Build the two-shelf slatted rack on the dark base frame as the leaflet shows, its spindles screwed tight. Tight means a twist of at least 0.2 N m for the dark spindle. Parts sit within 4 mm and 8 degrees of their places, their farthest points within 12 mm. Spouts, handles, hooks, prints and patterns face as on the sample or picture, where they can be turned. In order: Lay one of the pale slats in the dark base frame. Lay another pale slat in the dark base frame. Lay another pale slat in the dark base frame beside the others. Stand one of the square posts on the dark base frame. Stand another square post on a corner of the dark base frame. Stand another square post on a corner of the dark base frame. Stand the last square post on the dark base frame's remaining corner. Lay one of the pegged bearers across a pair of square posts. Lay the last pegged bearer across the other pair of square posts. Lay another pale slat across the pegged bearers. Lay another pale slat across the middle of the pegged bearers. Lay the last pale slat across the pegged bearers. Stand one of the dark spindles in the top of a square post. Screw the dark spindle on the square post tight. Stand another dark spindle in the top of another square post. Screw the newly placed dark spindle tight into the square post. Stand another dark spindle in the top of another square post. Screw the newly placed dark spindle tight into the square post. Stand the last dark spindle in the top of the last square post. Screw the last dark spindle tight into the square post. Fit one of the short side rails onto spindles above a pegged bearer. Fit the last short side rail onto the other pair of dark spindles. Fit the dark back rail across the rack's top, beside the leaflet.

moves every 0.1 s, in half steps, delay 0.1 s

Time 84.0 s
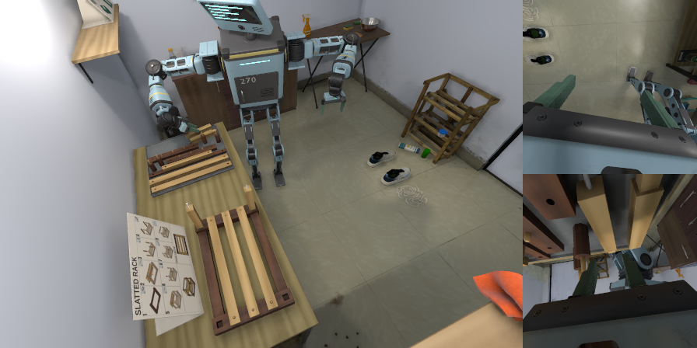C550 R372750556561571535450500587041e328666600 L588740562500600500400500490110e618669632

R495526495
hold
R502500500
R500500500500500502500
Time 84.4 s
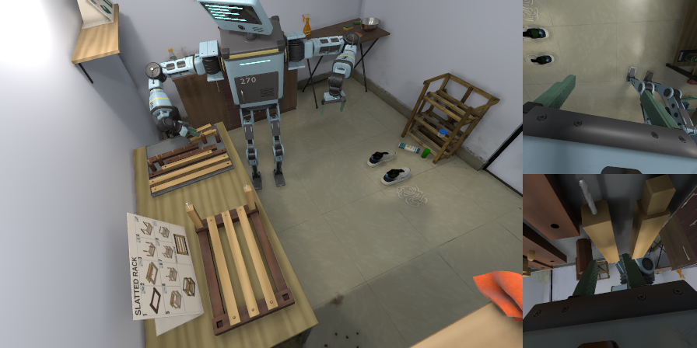C550 R371755555561570535451499587041e328668594 L588740562500600500400500490110e618669632

R500500500
hold
R500502500500500500497
R500516500
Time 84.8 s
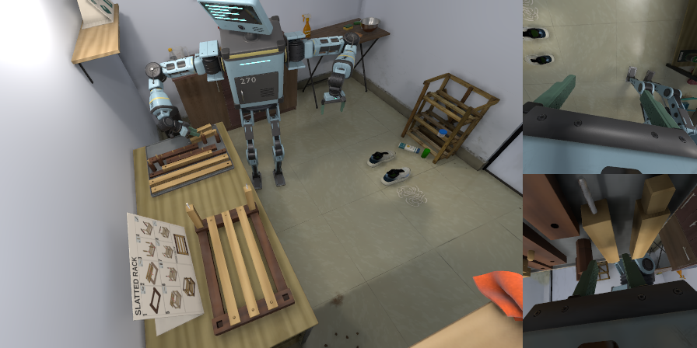C550 R371755555561571535451499587041e328667594 L588740562500600500400500490110e618669632

R500532502
R500542502
R500544500
R500538500
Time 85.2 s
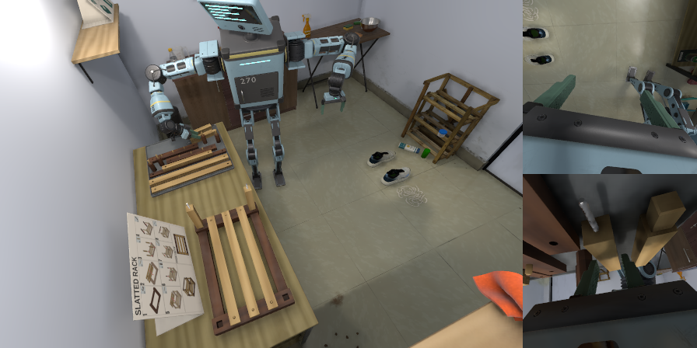C550 R371762555561571536451499587038e329669590 L588740562500600500400500490110e618669632

R500526498
R500514500
hold
R500500500
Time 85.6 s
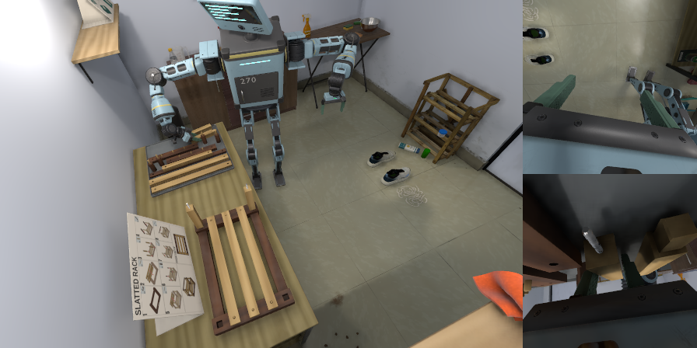C550 R371767555561571535451499587038e330670586 L588740562500600500400500490110e618669632

R500498498500500500462
hold
R500500500
hold
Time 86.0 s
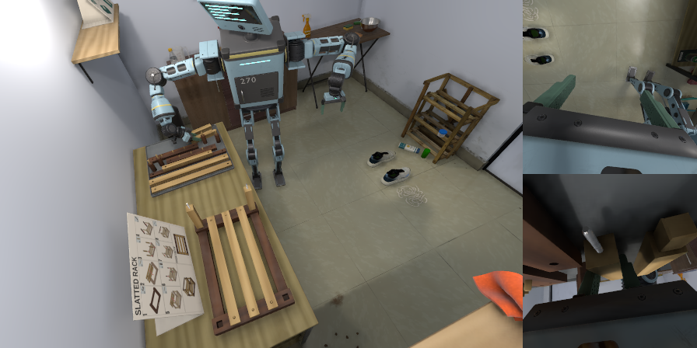C550 R371767555561571535451499587032e330670586 L588740562500600500400500490110e618669632

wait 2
R500468500
R500430500
R500396498498500500500
R504378488496498499500
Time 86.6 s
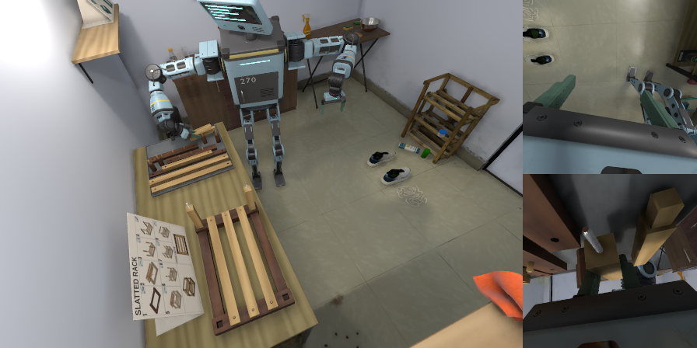C550 R371754555561571535451500587032e328667595 L588740562500600500400500490110e618669632

R515384460484494501500
R526402429471490501500
R537430399459486502500
R546458378449482504500
